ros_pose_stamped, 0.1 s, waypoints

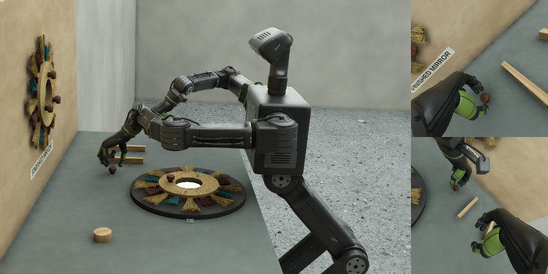R 429 -284 942, 0 0 -100, 99 16 0, 34, tips 14 22 124, 24 71 125, 7 71 125, -10 41 66, -21 39 59. L 577 -106 883, 0 0 -100, -99 10 0, 34, tips 15 -22 125, 24 -71 125, 6 -71 125, -10 -40 66, -21 -39 60. Base. Camera 382 1677 1580, -7 -95 -31, -100 6 6
right_pose: {position: {x: 0.4286, y: -0.2840, z: 0.9424}, orientation: {x: -0.646, y: -0.763, z: -0.002, w: 0.000}}
right_gripper: {position: 0.0339}
right_thumb: {thumb_x: 0.0143, thumb_y: 0.0222, thumb_z: 0.1240}
right_index: {index_x: 0.0239, index_y: 0.0711, index_z: 0.1254}
right_middle: {middle_x: 0.0068, middle_y: 0.0711, middle_z: 0.1251}
right_ring: {ring_x: -0.0098, ring_y: 0.0405, ring_z: 0.0659}
right_little: {little_x: -0.0209, little_y: 0.0394, little_z: 0.0592}
left_pose: {position: {x: 0.5767, y: -0.1059, z: 0.8825}, orientation: {x: -0.670, y: 0.742, z: -0.001, w: 0.001}}
left_gripper: {position: 0.0339}
left_thumb: {thumb_x: 0.0149, thumb_y: -0.0222, thumb_z: 0.1247}
left_index: {index_x: 0.0236, index_y: -0.0713, index_z: 0.1252}
left_middle: {middle_x: 0.0065, middle_y: -0.0711, middle_z: 0.1254}
left_ring: {ring_x: -0.0098, ring_y: -0.0401, ring_z: 0.0660}
left_little: {little_x: -0.0214, little_y: -0.0391, little_z: 0.0597}
base: {forward: 0.0000, left: 0.0000, turn_left: 0.000}

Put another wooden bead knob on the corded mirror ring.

right_pose: {position: {x: 0.4288, y: -0.2835, z: 0.9428}, orientation: {x: -0.646, y: -0.763, z: -0.001, w: 0.000}}
right_gripper: {position: 0.0336}
right_thumb: {thumb_x: 0.0140, thumb_y: 0.0216, thumb_z: 0.1239}
right_index: {index_x: 0.0240, index_y: 0.0710, index_z: 0.1255}
right_middle: {middle_x: 0.0068, middle_y: 0.0710, middle_z: 0.1251}
right_little: {little_x: -0.0215, little_y: 0.0395, little_z: 0.0589}
left_pose: {position: {x: 0.5787, y: -0.1060, z: 0.8785}, orientation: {x: -0.670, y: 0.742, z: -0.001, w: 0.000}}
left_thumb: {thumb_x: 0.0150, thumb_y: -0.0223, thumb_z: 0.1247}
left_index: {index_x: 0.0238, index_y: -0.0707, index_z: 0.1252}
left_middle: {middle_x: 0.0065, middle_y: -0.0712, middle_z: 0.1254}
left_ring: {ring_x: -0.0099, ring_y: -0.0402, ring_z: 0.0652}
left_little: {little_x: -0.0212, little_y: -0.0392, little_z: 0.0600}
base: {forward: 0.0003, left: 0.0000, turn_left: 0.000}
